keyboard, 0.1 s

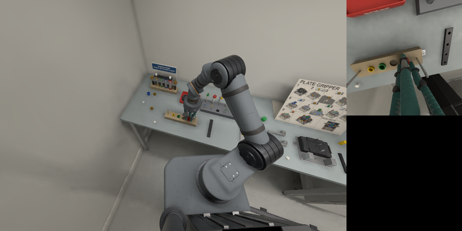R 111 775 472, 0 100 0, 98 1 22, 27. Camera 826, 0 84 54, 100 0 0

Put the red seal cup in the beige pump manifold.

> f1 z14
